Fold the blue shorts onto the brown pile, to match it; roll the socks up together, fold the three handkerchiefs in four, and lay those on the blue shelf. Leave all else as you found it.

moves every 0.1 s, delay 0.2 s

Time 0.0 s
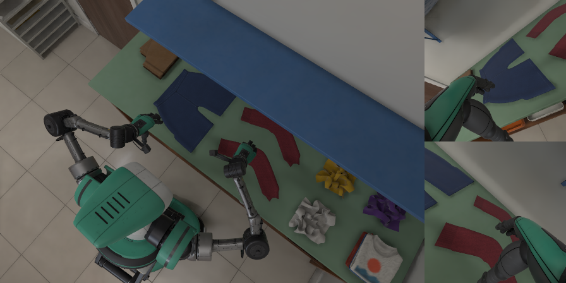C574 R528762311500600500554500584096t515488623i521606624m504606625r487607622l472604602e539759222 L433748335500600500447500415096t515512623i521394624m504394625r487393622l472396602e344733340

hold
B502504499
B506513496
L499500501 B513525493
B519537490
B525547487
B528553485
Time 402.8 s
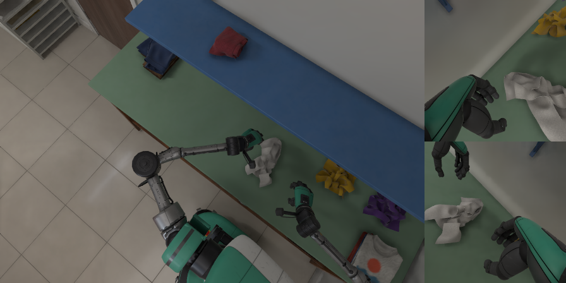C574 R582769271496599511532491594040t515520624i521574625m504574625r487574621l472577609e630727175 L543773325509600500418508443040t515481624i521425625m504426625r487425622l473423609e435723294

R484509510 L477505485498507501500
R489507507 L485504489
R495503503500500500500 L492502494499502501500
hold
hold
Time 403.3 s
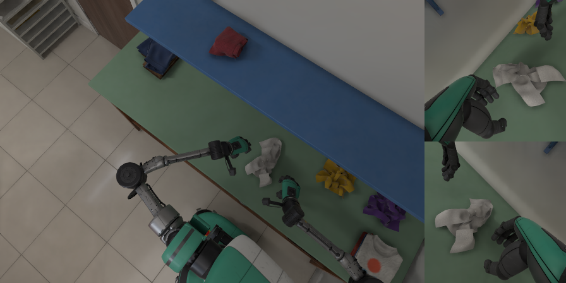C574 R572775278496600508534494594040t515520624i521574625m504574625r487574621l472577609e626729189 L529775316508600497411506454040t515481624i521425625m504426625r487425622l473423609e421729284

L500500500500500500500
R499500500 L500500500
R495500503502501498500e498496505 L500500500501500498500
R490501506505501497500 L500500499503499497500
R484503509508502495500 L500501498505498495500
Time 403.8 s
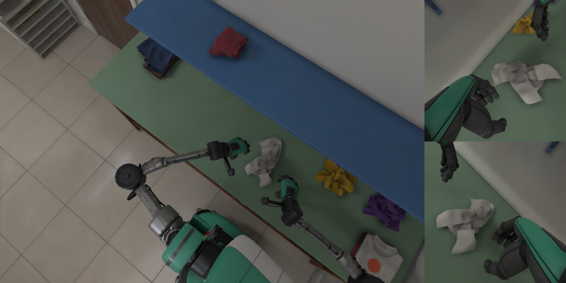C574 R572775278496600508535493594040t515520624i521574625m504574625r487574621l472577609e625729190 L529775316509600497411506455040t515481624i521425625m504426625r487425622l473423609e421729284

R480507510510502494500 L500501497506498494500
R480510510512502493500 L501502497506498493500
R482513509512502493500 L501502496506498493500
R485515507512502493500e488510519 L502503496507497493500
R487517506512502493500e488510518 L502504496507497493500
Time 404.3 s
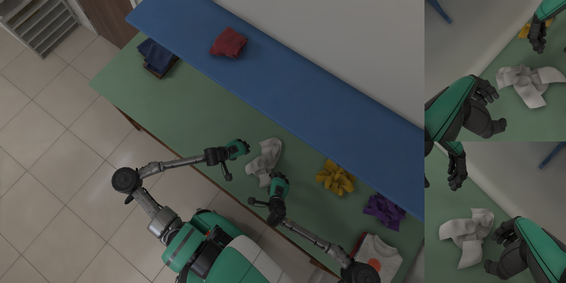C574 R564779283506597524536476590040t515520624i521574625m504574625r487574621l472577609e622731198 L529776315518598506414518453040t515481624i521425625m504426625r487425622l473423609e418731281

R490518505510502495500 L502504495506498493500
R492520504507501497500 L502505495505499492500
R495522502 L502506495505500492500
R497523502501500499500 L502507494504500493500
R499519501e495508504 L502506495503500495500
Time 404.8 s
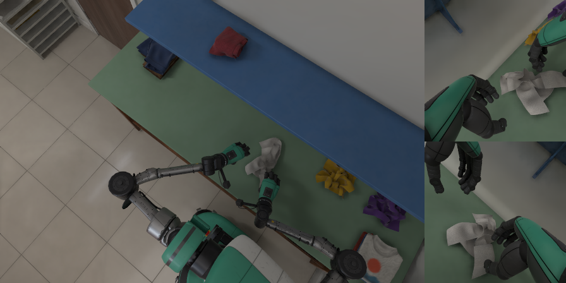C574 R559789287516591539535458584040t515520624i521574625m504574625r487574621l472577609e616739206 L531778314532593518419536453040t515481624i521425625m504426625r487425622l473423609e413733276

R499514501e497504502 L501504497502500496500
R500507500 L501502498
hold
hold
hold
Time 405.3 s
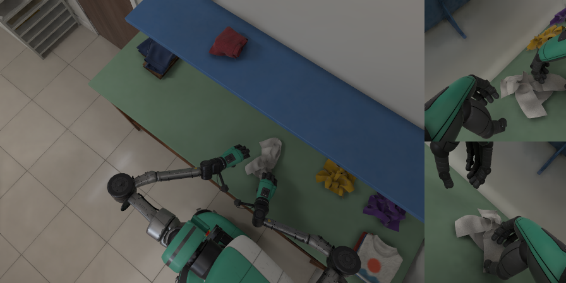C574 R558795288517591539535458584040t515520624i521574625m504574625r487574621l472577609e614741207 L532780312537591521422542455040t515481624i521425625m504426625r487425622l473423609e412734274

hold
R500500500
R500501500
hold
R500501501
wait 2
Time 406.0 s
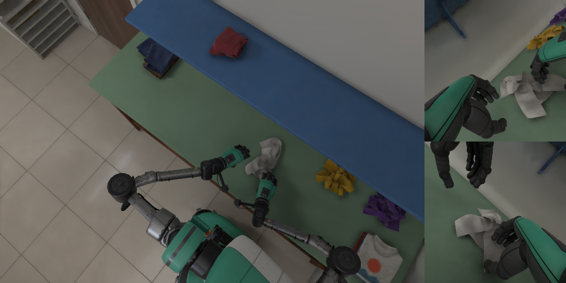C574 R558796288516591539535458584040t515520624i521574625m504574625r487574621l472577609e614742207 L532780312537591521422542455040t515481624i521425625m504426625r487425622l473423609e412734274

hold
R502500499
R504501497
R506501495
R508501492
R510502491
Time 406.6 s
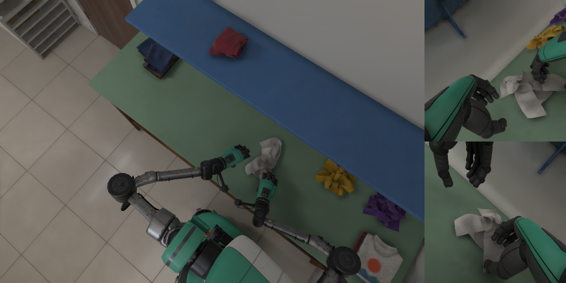C574 R559796287516591539535458584039t515520624i521574625m504574625r487574621l472577609e615742206 L532780312537591521422542455040t515481624i521425625m504426625r487425622l473423609e412734274

R511502491t499498500
R511502491
R511502491t498496501
R511502491t497495501
R511502491t496494501
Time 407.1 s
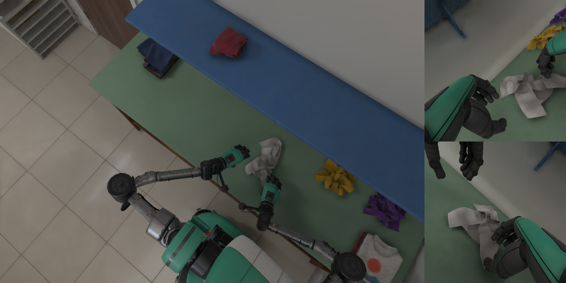C574 R564796283516591539535458583037t517523624i521574625m504574625r487574621l472577609e618742201 L532780312537591521422542455040t515481624i521425625m504426625r487425622l473423609e412734274

R512503491500499500500t496492501
R512503491500498500500t495491501
R512503490
R512504490499498499500t493490501
R512504491499498499500t493489500
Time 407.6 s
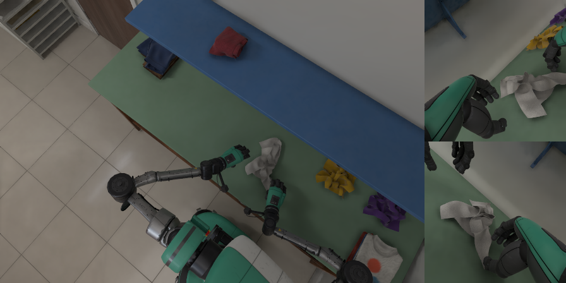C574 R569796279515591540535458584036t518524624i521574625m504574625r487574621l472577609e623741194 L532780312537591521422542455040t515481624i521425625m504426625r487425622l473423609e412734274

R512504492500498499500t492488500
R510504493t491487500
R508504494499499500500t491487501
R505504496499499500500t490486501
hold
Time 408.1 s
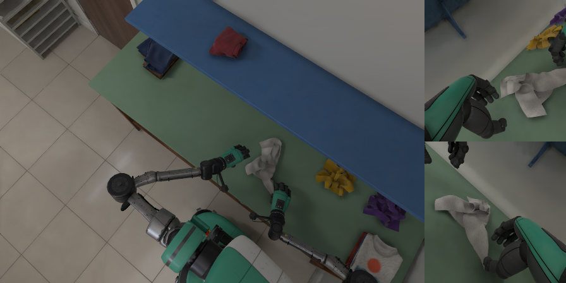C574 R574796275515590540532457585037t517523624i521574625m504574625r487574621l472577609e626740186 L532780312537591521422542455040t515481624i521425625m504426625r487425622l473423609e412734274

Rt490486500
Rt490485500
hold
R503505498t491484500
L502500499
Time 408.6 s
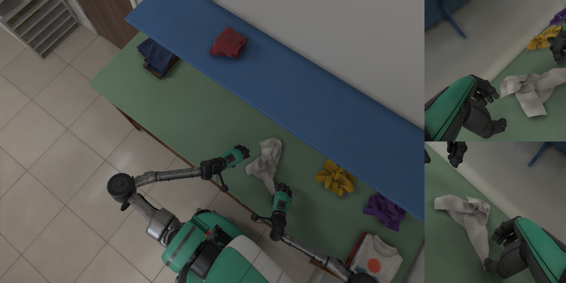C574 R574796275514591540531457585038t516522624i521574625m504574625r487574621l472577609e626740185 L532780312537591521422542455040t515481624i521425625m504426625r487425622l473423609e412734275

Rt491483500 L507500495
L513501490
L519504484500499500500
Rt491483499 L523507482501498501500
Rt491482499 L522510483501498501500
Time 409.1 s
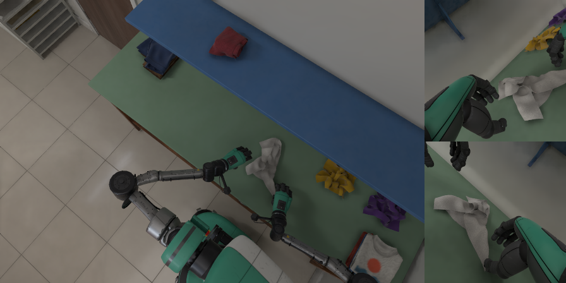C574 R574796275514590540531457585038t515521624i521574625m504574625r487574621l472577609e627740185 L535780310537591521422542454040t515481624i521425625m504426625r487425622l473423609e414733277

L519513486500498500500
L514515489e520496517
L511517492
Rt492483500 L508518495
Rt492483500 L505521497
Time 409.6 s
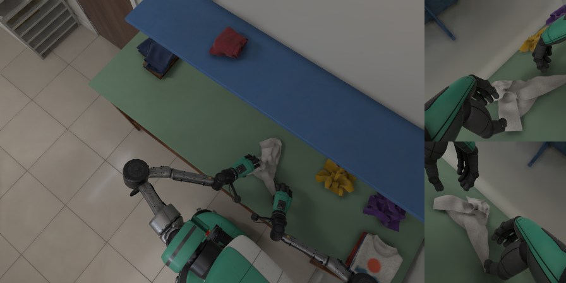C574 R574796275514590540531457585040t515520624i521574625m504574625r487574621l472577609e627740185 L544787302536591523423543452040t515481624i521425625m504426625r487425622l473423609e425731287

L503517499
L502512499
L501506500
hold
hold
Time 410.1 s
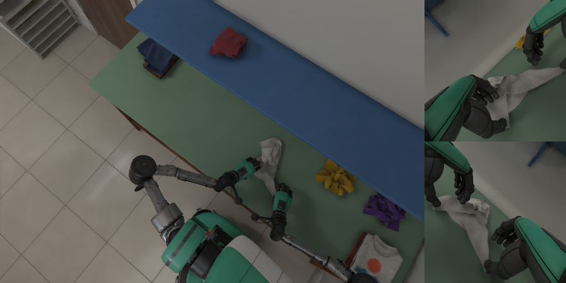C574 R574796275514590540531457585040t514520624i521574625m504574625r487574621l472577609e627739185 L546795301536590523423543452040t515481624i521425625m504426625r487425622l473423609e430733291

Rt493483499
hold
Rt493483500
L501500500
hold
Rt494484500
L501499500
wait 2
L501501500
hold
L501502500
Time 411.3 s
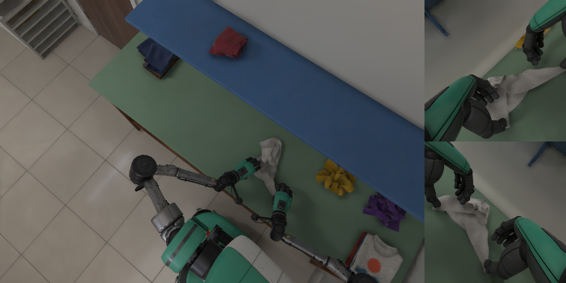C574 R574796275514590540531457585040t515520624i521574625m504574625r487574621l472577609e627739185 L546795301536590523423543452040t515481624i521425625m504426625r487425622l473423609e431733291

hold
Rt494484500 L501501501
hold
hold
Rt495484500
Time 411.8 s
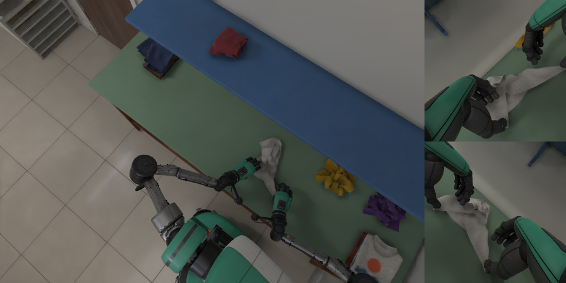C574 R574796275514590540531457585040t515520624i521574625m504574625r487574621l472577609e627739185 L547796302536590523423543452040t515481624i521425625m504426625r487425622l473423609e431733292

L499500500500500501500
L496501501
L493501503499499501500
L489501505499499502500
Rt494485499 L487501506499500502500
L487502506499500502500
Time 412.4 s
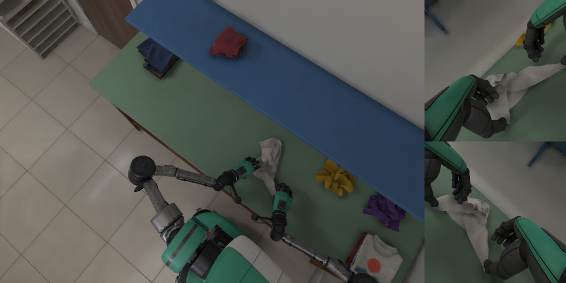C574 R574796274514590540531457585040t515520624i521574625m504574625r487574621l472577609e627739185 L545796302535591522423541451039t515480624i521425625m504426625r487425622l473423609e430733291

L488502507
L488502508499500502500t498503500
L488503509498500502500t498504501
Rt495486501 L489503510498500502500t497505501
Rt495487501 L489503511499500503500t496507501
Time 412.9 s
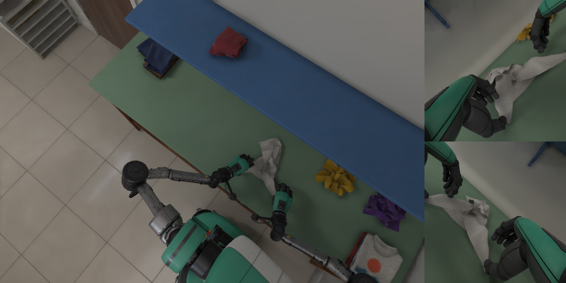C574 R574796274514590540531457585040t515519623i521574625m504574625r487574621l472577609e627740185 L538797306532593520421538451037t517477624i521425625m504426625r487425622l473423609e423733286

L488502511499500503500t495509501
L488503511498500503500t495510501
Rt495487500 L489503510499500503500t494510501
L491504508t494511501
R501505499 L493503507499499502500
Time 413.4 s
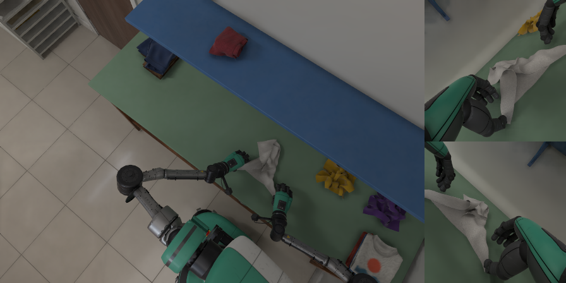C574 R575796274514590540531457585039t515520624i521574625m504574625r487574621l472577609e627740185 L532797311527595517420532450036t518477624i521425625m504426625r487425622l473423609e418733281

Rt494487501 Lt493512500
L497503504500500501500t492512500
Lt492512500
Lt492512500
hold
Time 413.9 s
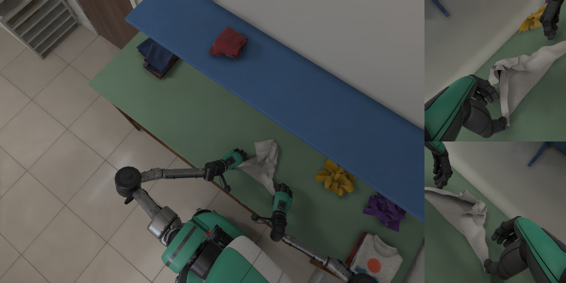C574 R574796274514590540531457585039t515520624i521574625m504574625r487574621l472577609e627740185 L530797312526595516419531449038t516479624i521425625m504426625r487425622l473423609e417733280

Lt493512500
L498504502
hold
L498501502
Rt494486500 L497494503501498500500
L498485504502497499500t494511500
L502477507502495497500t500502500
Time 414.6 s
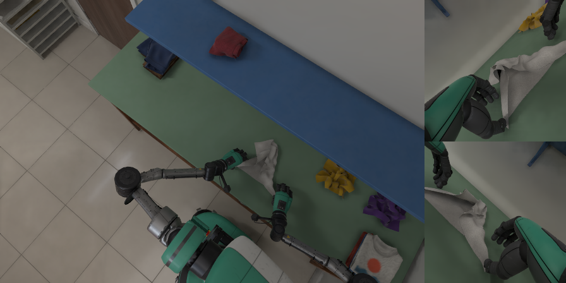C574 R574796274514591540531458585039t515520624i521574625m504574625r487574621l472577609e627739185 L530796312525595517420530449046t511487624i521425625m504426625r487425622l473423609e417733280

L508476513502493497500t505493500
L516479523502492498500t506491500
Rt496487500 L523484531502492498500t504492500
L527490534502493498500
L528496533502493499500
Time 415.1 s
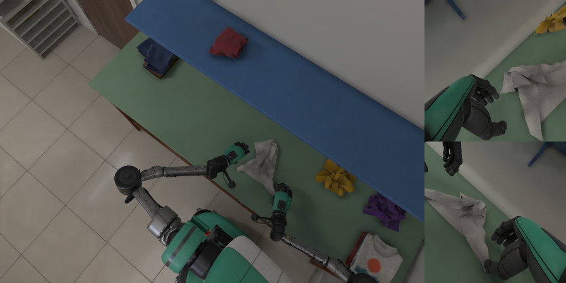C574 R574796274514590540531457585040t515520624i521574625m504574625r487574621l472577609e627739185 L534786319527594522427535442043t514483624i521425625m504426625r487425622l473423609e418732281

L530502530501494500500e537492526
L532507527500495500500e539493524
L532512524501495500500e539498521
L529516518501495500500e536502517
Rt495487501 L521519511e529505512
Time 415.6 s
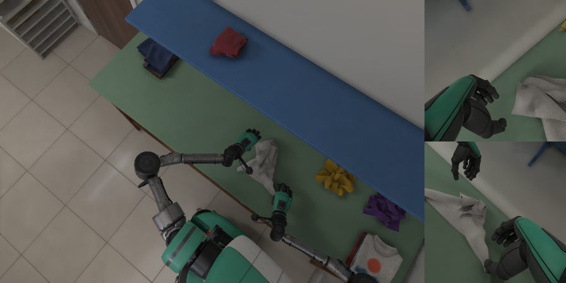C574 R574796274514591540531458585039t515520624i521574625m504574625r487574621l472577609e627740185 L549786335526593526434537435040t515481624i521425625m504426625r487425622l473423609e436728294

L514521505
L507520502500499500500
L504515500
L502508500
hold
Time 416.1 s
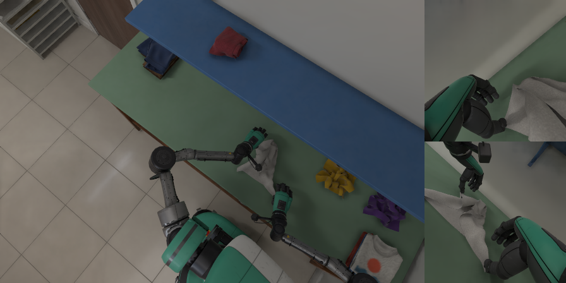C574 R574796274514591540531458585039t515520624i521574625m504574625r487574621l472577609e627740185 L557795340525593528437537432040t515481624i521425625m504426625r487425622l473423609e449731300

Rt496486500
hold
hold
Lt502501500
L500502500t502501501
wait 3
Lt502502500
L502502502
L502502505500501500500
L503502509
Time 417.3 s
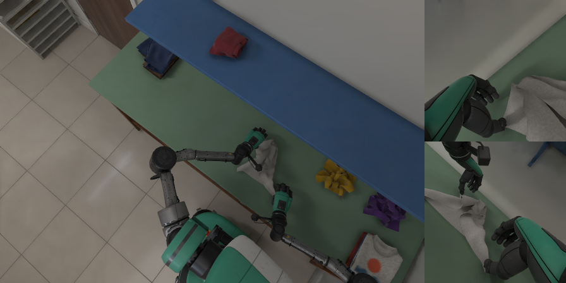C574 R574796274514591540531457585039t515520624i521574625m504574625r487574621l472577609e627740185 L557796340525593528437537432039t515480624i521425625m504426625r487425622l473423609e450731300

L504502514500502499500
L504501516
Rt496485501 L504499516500502500500t499498500
L505498516
L506498515500502499500t498498500
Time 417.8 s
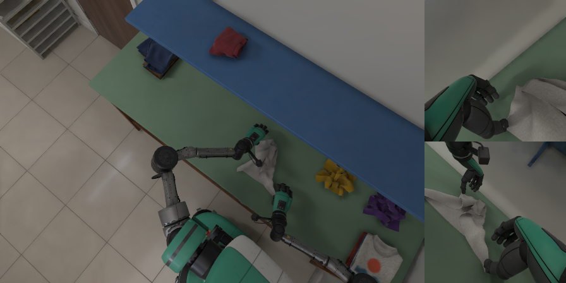C574 R574796274514590540531457585039t515520624i521574625m504574625r487574621l472577609e627740185 L559795345526593527436537433042t517483625i521425625m504426625r487425622l473423609e451731301

L507498514500502499500
L507499515501502500500
L508500515501502500500
Rt496485500 L508502515500502500500
L509503513500502500500
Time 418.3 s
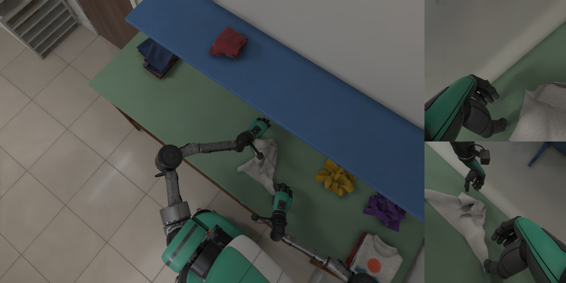C574 R574796274514591540531458585040t515520625i521574625m504574625r487574621l472577609e627740185 L562794352527593526433538436040t515481625i521425625m504426625r487425622l473423609e455730302

L508502512500502500500
L506502509
L504502508
L503502504
hold
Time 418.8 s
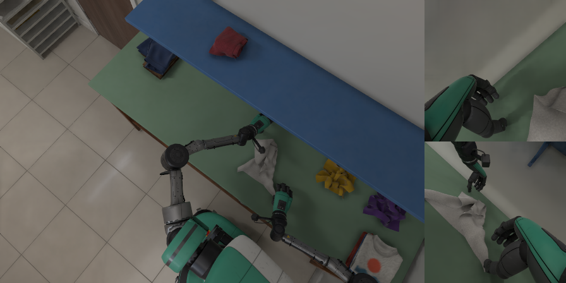C574 R574796274514591540531457585040t515520625i521574625m504574625r487574621l472577609e627740185 L566795359528593525431537438040t515481625i521425625m504426625r487425622l473423609e462730303

L501502501
hold
Rt496485499 Lt499498500m500501500r500501500
L500496501t500495500i500504500m500505500r500505500l500504500
L499487500
L498478496500500500500i500504500m500503500r500503500l500504500
L497474490499499502500t500495499i500501500
